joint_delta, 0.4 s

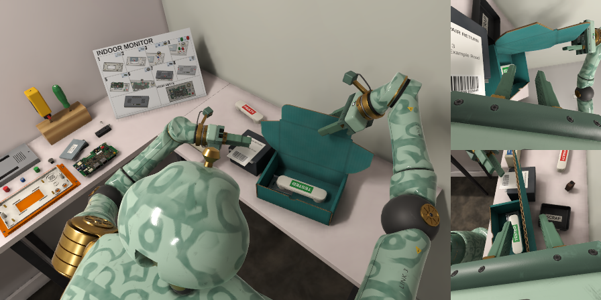R joints 99 9 -58 36 -110 104 -97, 673 -37 248, 0 69 -72, 100 2 2, 45. L joints 45 42 -25 92 -87 63 -15, 598 175 162, 39 -89 -22, -37 -37 85, 34. Torso joints 254. Base. Camera 2 -180 891, 55 40 -74, 49 -86 -11

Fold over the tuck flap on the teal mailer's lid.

R500500500499500500499500 L483481541460516431633500 B500500500
